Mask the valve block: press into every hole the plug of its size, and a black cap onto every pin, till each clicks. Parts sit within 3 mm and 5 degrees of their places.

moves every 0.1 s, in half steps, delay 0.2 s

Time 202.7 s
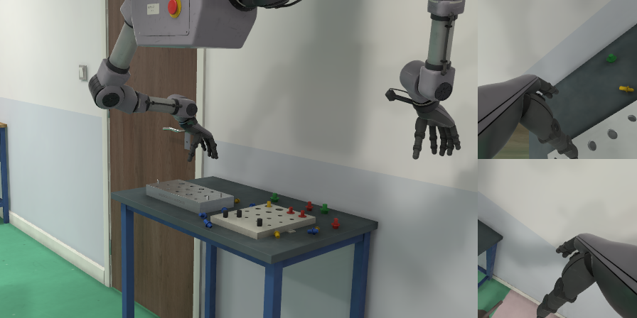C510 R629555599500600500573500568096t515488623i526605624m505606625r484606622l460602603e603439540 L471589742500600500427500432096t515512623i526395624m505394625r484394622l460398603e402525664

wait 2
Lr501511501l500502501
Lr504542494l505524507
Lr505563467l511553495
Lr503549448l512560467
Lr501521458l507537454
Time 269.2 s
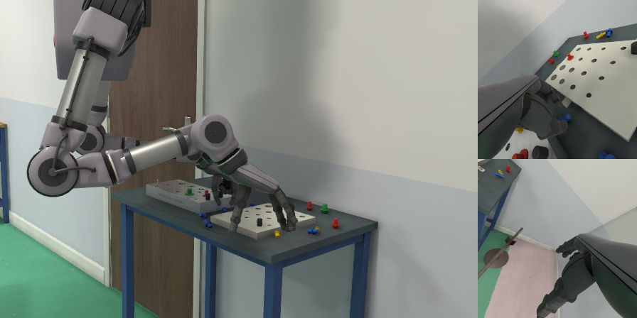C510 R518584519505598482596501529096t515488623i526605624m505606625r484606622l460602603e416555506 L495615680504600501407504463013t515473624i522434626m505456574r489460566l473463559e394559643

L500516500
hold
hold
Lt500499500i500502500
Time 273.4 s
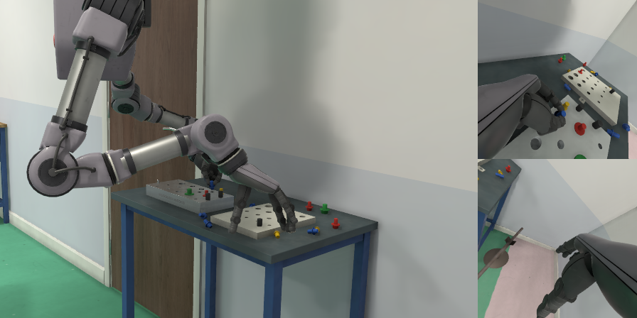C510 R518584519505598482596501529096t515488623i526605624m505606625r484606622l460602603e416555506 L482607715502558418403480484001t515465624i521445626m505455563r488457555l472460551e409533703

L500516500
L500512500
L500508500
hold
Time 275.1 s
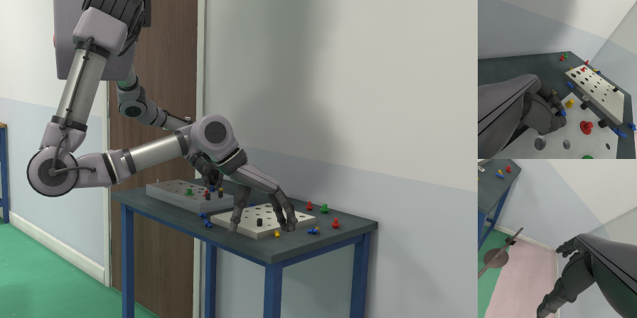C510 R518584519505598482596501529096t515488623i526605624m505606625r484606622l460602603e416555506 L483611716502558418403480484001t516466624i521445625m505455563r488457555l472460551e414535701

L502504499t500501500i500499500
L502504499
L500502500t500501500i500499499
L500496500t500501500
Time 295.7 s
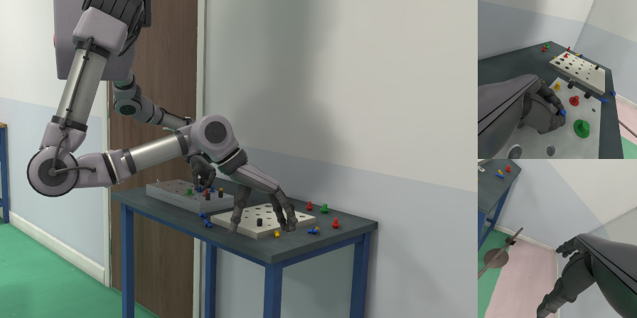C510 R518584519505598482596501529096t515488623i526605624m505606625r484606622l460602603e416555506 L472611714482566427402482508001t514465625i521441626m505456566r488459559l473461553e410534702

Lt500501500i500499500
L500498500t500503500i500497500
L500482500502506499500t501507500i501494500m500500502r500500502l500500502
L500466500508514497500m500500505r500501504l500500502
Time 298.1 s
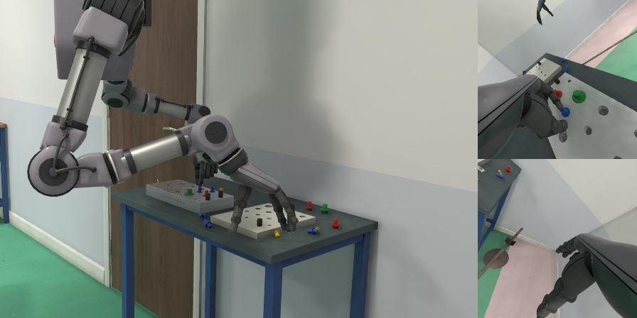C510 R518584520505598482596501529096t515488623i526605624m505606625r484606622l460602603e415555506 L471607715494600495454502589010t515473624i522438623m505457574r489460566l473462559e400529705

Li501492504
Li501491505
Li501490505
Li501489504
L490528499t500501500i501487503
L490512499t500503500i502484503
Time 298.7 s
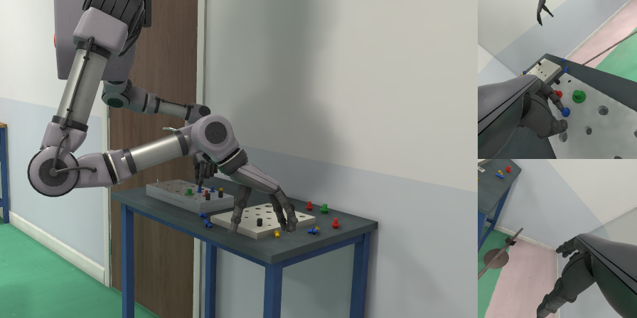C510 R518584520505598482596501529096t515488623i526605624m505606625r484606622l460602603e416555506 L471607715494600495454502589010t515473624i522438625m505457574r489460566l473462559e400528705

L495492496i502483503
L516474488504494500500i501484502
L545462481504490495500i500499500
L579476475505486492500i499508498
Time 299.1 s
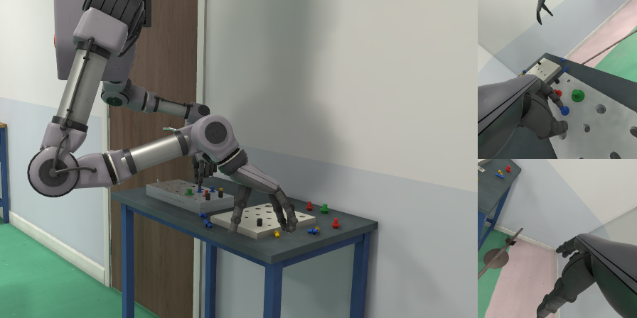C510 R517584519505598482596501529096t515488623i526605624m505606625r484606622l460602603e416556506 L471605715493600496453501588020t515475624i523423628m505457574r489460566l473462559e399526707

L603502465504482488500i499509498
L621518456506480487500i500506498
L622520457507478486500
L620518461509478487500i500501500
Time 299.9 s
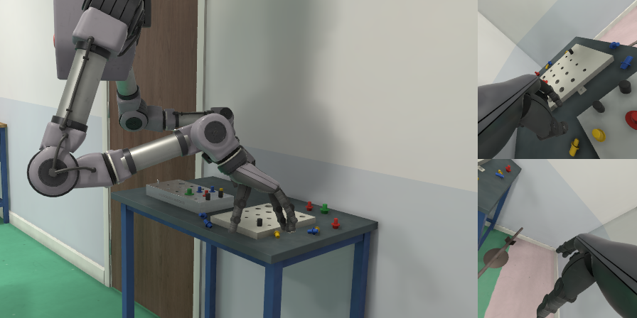C510 R518584519505598481596501529096t515488623i526605624m505606625r484606622l460602603e416555507 L513606701509600504433503574016t515476624i522431626m505457574r489460566l473462559e424549684

L618520458511478488500
L615518460510480489500
L602518463510482489500
L569524475507488493500
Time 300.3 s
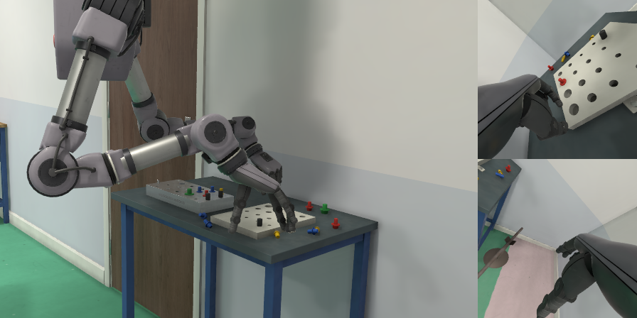C510 R518584519505598481596501529096t515488623i526605624m505606625r484606622l460602603e416555507 L541610692516598513421505561016t515475624i522431626m505457574r489460566l473462559e444552668

L540528484507492496500
L516522495
hold
hold
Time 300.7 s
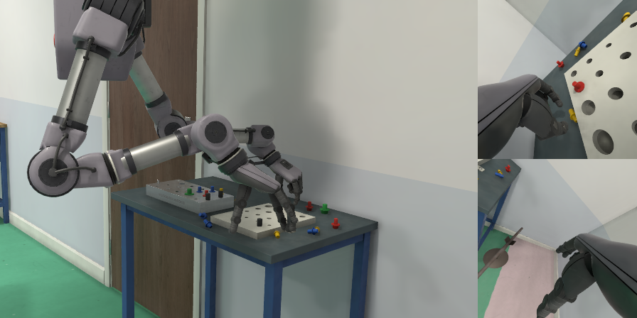C510 R518584519505598482596501529096t515488623i526605624m505606625r484606622l460602603e416555506 L551614688519597518418505557016t515475624i522431626m505457574r489460566l473462559e453551661

hold
hold
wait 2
L500512500
L500524500
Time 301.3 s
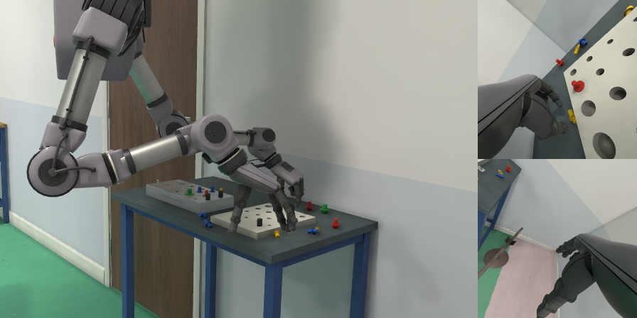C510 R518584519505598482596501529096t515488623i526605624m505606625r484606622l460602603e416555506 L551615688519596518418505557016t515475624i522431626m505457574r489460566l473462559e453551661

L500528500
L500524500
L500516500
hold
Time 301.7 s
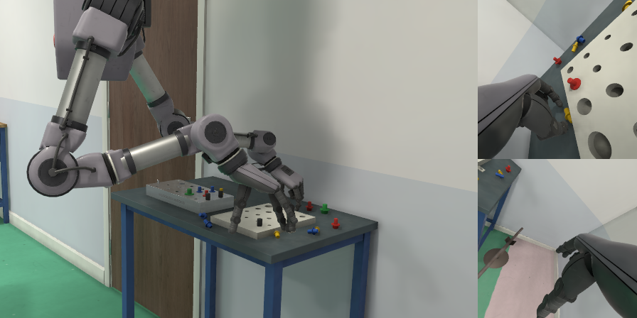C510 R518584519505598482596501529096t515488623i526605624m505606625r484606622l460602603e416555506 L551619689519597518418505557016t515475624i522431626m505457574r489460566l473462559e455550661

hold
hold
Lt500497500i500504500
Lt500495500i500505500
Lt500495500i499505500
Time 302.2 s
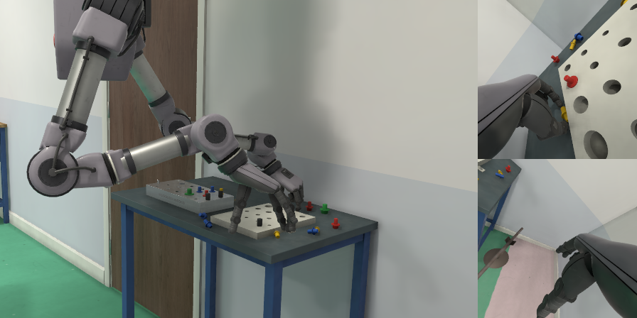C510 R518584519505598482596501529096t515488623i526605624m505606625r484606622l460602603e416555506 L551621689519597518418505557016t515475624i522432626m505457574r489460566l473462559e455550661

Lt500495500i499505500
Lt500495500i499505500
Lt500498500
Lt501496498i500505498
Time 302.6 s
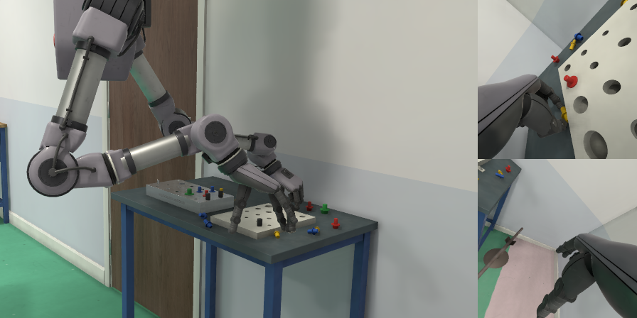C510 R518584519505598482596501529096t515488623i526605624m505606625r484606622l460602603e416555506 L551621689519597518418505557008t515470625i522437626m505457574r489460566l473462559e455550661

Lt501492497i499509496m500500497r500500498l500500498
Lt502488497i499511496r500500497
Lm500500497r500500497l500500498
L500488500t502489497m500500497r500500497l500500498
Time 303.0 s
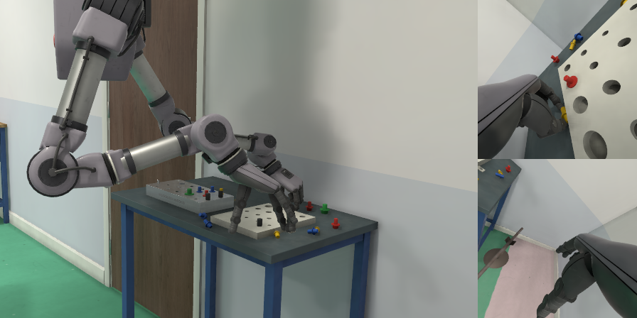C510 R518584519505598482596501529096t515488623i526605624m505606625r484606622l460602603e416555506 L551621688519597518418505557006t514470624i522440625m505457572r489460564l473462557e455550661

L499468498t501492498i499509497m500500497r500500497l500500498
L496456500t501496499m500500497r500500497l500500498
L498454501t500499500m500500497r500500497l500500498
L501464502t501497499i500504499m500500497r500499497l500499498
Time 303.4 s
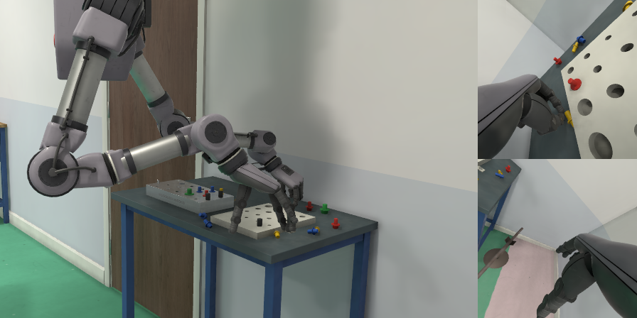C510 R517584519505598482596501529096t515488623i526605624m505606625r484606622l460602603e416555506 L551615688519596518418505557000t515460622i521448623m505457568r489460560l473462555e453551661

Lt499504502i500495503m500500507r500500507l500500505
L500496500t499502502i500497503l500501506
Lt500501502i500499502
Lt500498501i499504501
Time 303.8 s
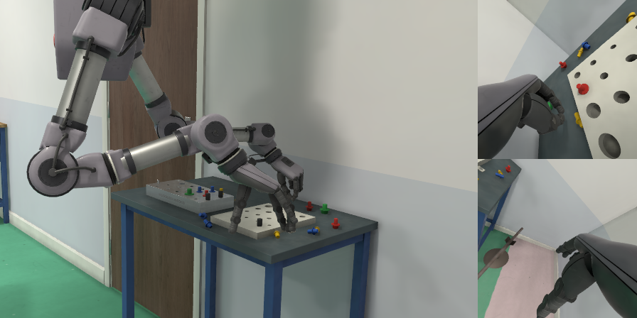C510 R518584519505598482596501529096t515488623i526605624m505606625r484606622l460602603e416555506 L551611689519597518418505557000t515462624i521445625m505457572r489460565l473462558e452551662

hold
L498498501500502500500t500505500i500495500
L498494501500506500500t500509500i501490500
L497496502500508500500t500511500i501487500
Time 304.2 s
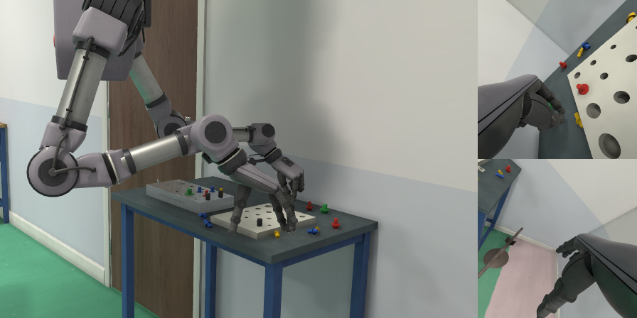C510 R518584519505598482596501529096t515488623i526605624m505606625r484606622l460602603e416555506 L551610688519597518418505557000t515462625i521447626m505457574r489460566l473463560e452551662

L497504502500508500500t500511500i501488500
L497518502500508500500
L497530499498508501500
L497526499498506501500
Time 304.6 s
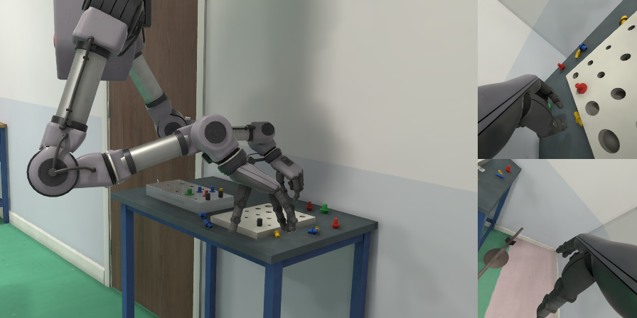C510 R518584519505598482596501529096t515488623i526605624m505606625r484606622l460602603e416555506 L550611689520596517421505562015t515475624i522432626m505457574r489460566l473463560e452551663

L500512500
hold
hold
hold
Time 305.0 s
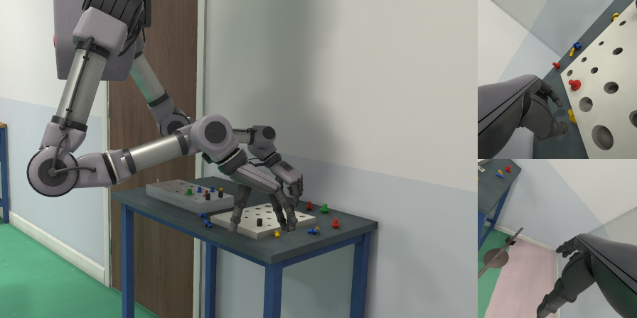C510 R518584519505598482596501529096t515488623i526605624m505606625r484606622l460602603e416555506 L550615689520597516423505564017t515476624i522431626m505457574r489460566l473463560e454550664

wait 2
L500512500
L497524499
L499530498
L500526500
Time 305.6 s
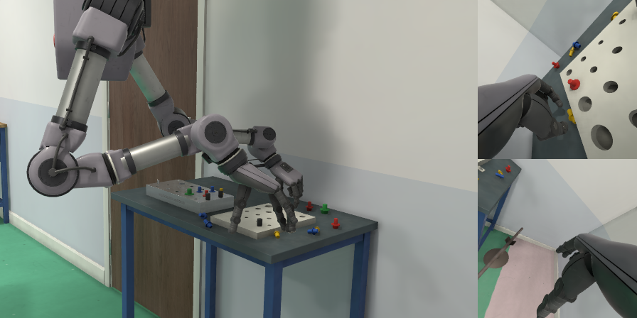C510 R518584519505598482596501529096t515488623i526605624m505606625r484606622l460602603e416555506 L550617689520597516423505564017t515476624i522431626m505457574r489460566l473463560e454549664

L500514500
hold
hold
hold
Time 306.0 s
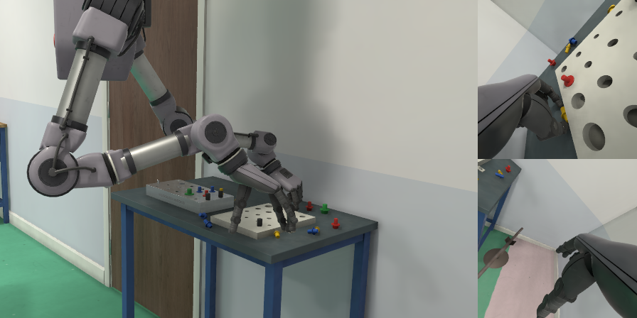C510 R518584519505598482596501529096t515488623i526605624m505606625r484606622l460602603e416555506 L550621689520597516423505564017t515476624i522431626m505457574r489460566l473463560e456549664

Lt500497500i500503500
Lt500494500i499506500
Li499506500
Lt500495500i499507500
Lt500496500i499507500
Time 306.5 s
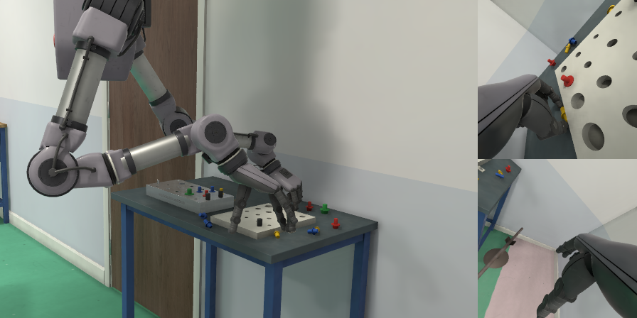C510 R518584519505598482596501529096t515488623i526605624m505606625r484606622l460602603e416555506 L550621689520597516423505564011t515472624i522435626m505457574r489460566l473463560e456549664

Lt501498500i500504499
Lt501494498i499507497m500500499r500500498l500500499
Lt501489496i499510495m500500497r500500497l500500497
L500498500t501488496i499511496r500500497
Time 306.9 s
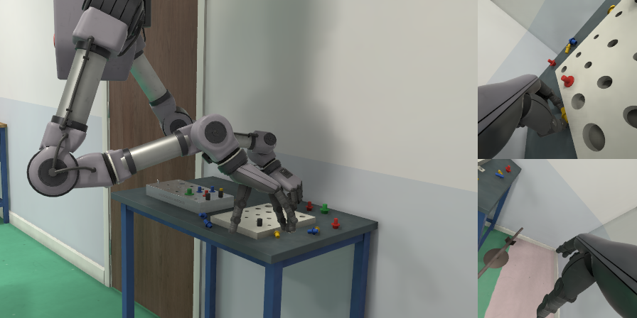C510 R518584519505598482596501529096t515488623i526605624m505606625r484606622l460602603e416555506 L550621689520597516423505564008t515471625i522439626m505457574r489460566l473463560e456549664

L501480502t502488497m500500497r500500497l500500497
L501460502m500500497r500500497l500500498
L501450502i499511496m500500497r500500497l500500498
L502456499m500500497r500500497l500500498
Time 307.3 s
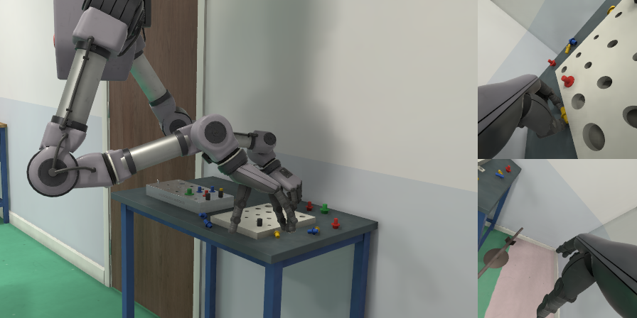C510 R518584519505598482596501529096t515488623i526605624m505606625r484606622l460602603e416555506 L550618689520597516423505564006t514469624i522440625m505456570r489460562l473463556e454550664

L500474500
Lm500500497r500499497l500499498
hold
L502500499m500500497l500499498
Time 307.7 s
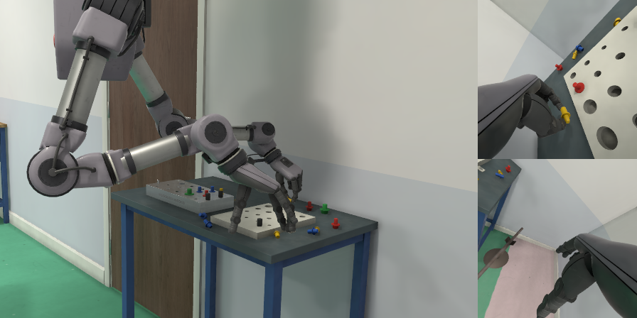C510 R518584519505598482596501529096t515488623i526605624m505606625r484606622l460602603e416555506 L550611689520597516423505564006t514469624i522440625m505456566r489460558l473462554e452550664

Lt503488497m500499498r500499499
hold
Lm500499499r500499499l500499499 B502496501
B508485502
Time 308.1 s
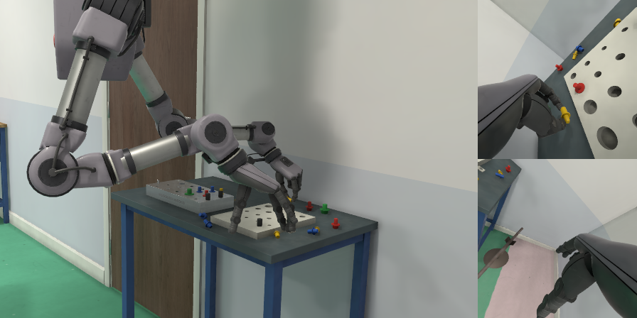C510 R518584519505598482596501529096t515488623i526605624m505606625r484606622l460602603e416555506 L550611689520597516423505564006t514469624i522440625m505456564r488458557l473461552e452550664

B514472503
B517466504
B515470504
B509483502
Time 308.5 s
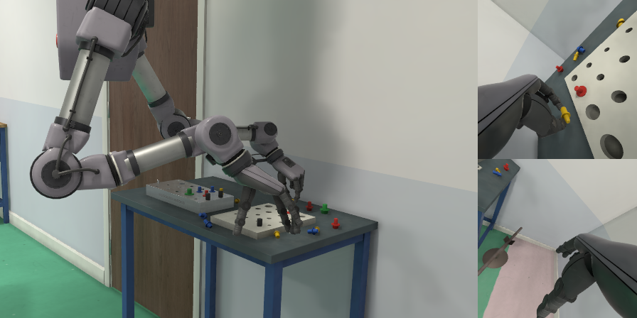C510 R523584514505598482595501530096t515488623i526605624m505606625r484606622l460602603e423555498 L554611683520597516423505563007t514469624i522440625m505455563r488458556l472461551e458550656

hold
hold
hold
hold
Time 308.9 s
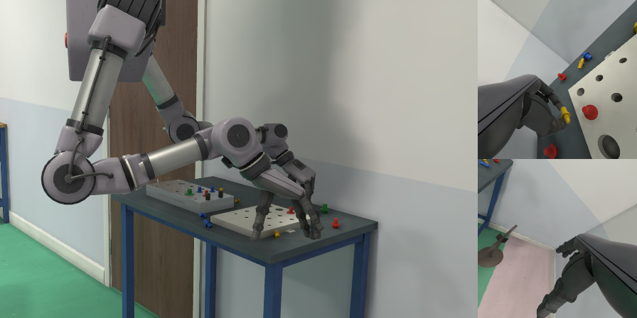C510 R528584508505598482595501530096t515488623i526605624m505606625r484606622l460602603e426555494 L559611678520597516422505563007t514469624i522440625m505455563r488458556l472461551e461550652

hold
hold
L488490508500504500500
L472480516500510500500
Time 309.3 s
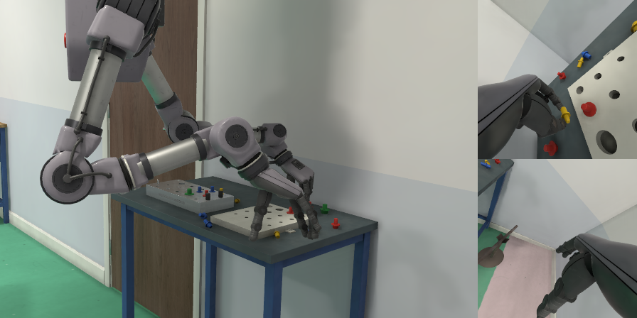C510 R528584509505598482595501530096t515488623i526605624m505606625r484606622l460602603e426555495 L558611679520597516422505563007t514469624i522440625m505455563r488458556l472461551e461550653

L442484535500520500500
L419494547500528500500
L402500558500534500500
L396500560498538501500
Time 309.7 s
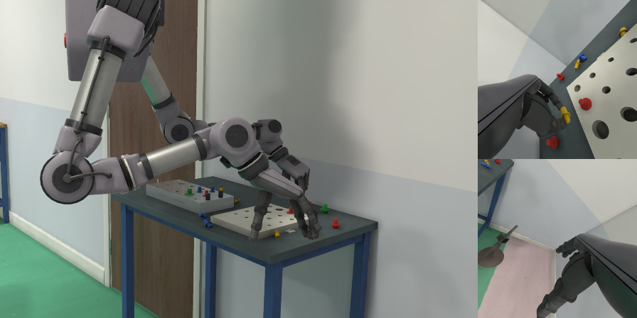C510 R528584509505598482595501530096t515488623i526605624m505606625r484606622l460602603e426555494 L548608685522597514431505572007t514469624i522440625m505455563r488458556l472461551e452551661

L395502562498538501500
L400506559497536499500
L409516554498534501500
L419528547498530501500
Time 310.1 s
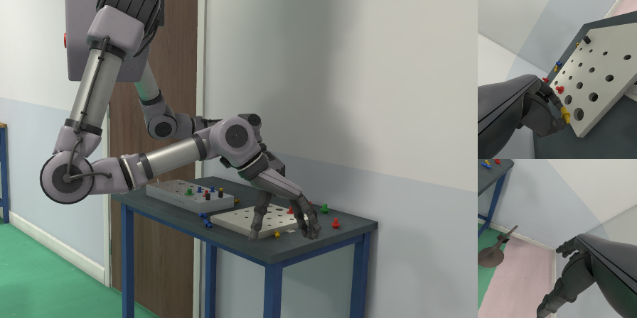C510 R528584509505598482595501530096t515488623i526605624m505606625r484606622l460602603e426555494 L530608695524597509449505586007t514469624i522440625m505455563r488458556l472461551e439546676

L447542532498520501500t504488497r500499500l500499500
L470552517498510501500
L489546505500504500500
L497532502
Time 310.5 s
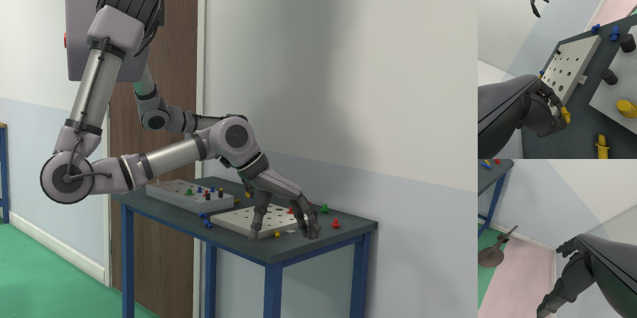C510 R528584509505598482595501530096t515488623i526605624m505606625r484606622l460602603e426555495 L515615703525597503465506594007t515469624i522440625m505455563r488457556l472460551e438543680

L498516501
Lt500494498i500506498
Lt499498499
Lt498505502i501494503m500501511r500503510l501503509
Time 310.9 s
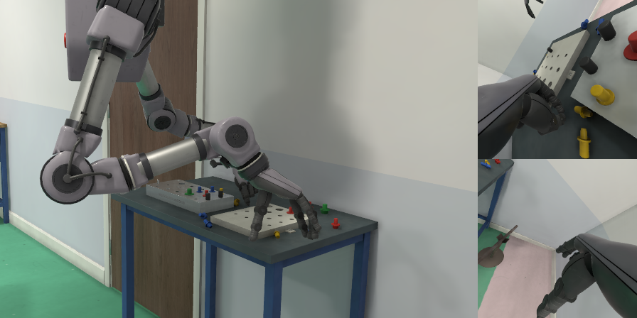C510 R528584509505598482595501530096t515488623i526605624m505606625r484606622l460602603e426555495 L515621704526597503466506594000t517460622i521448622m505455563r488457556l472460551e441543679

Lt498502502i500496503
Lt499505502i501494503r500502507l501502506
Lt500508501i501492501m500500503r500500502l500500502
Lt500511500i501489500r500500501
